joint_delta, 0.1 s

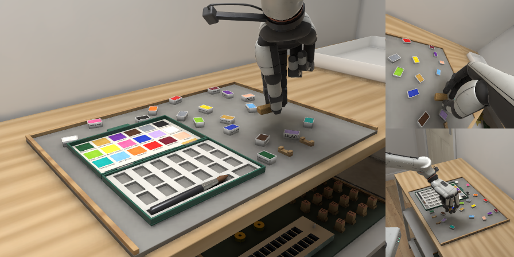R joints -36 -7 122 -65 66 62, 504 160 77, 1 -14 -99, 93 -37 6, 12, tips 21 49 176, 34 85 178, 9 80 177, -14 59 84, -31 58 76. Torso joints 324. Base. Camera -175 458 339, 90 -17 -41, -19 -98 -1

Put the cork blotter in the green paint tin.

R407459539480537463488t501504498i499497499m499500500r500500500l501499500 B500500500
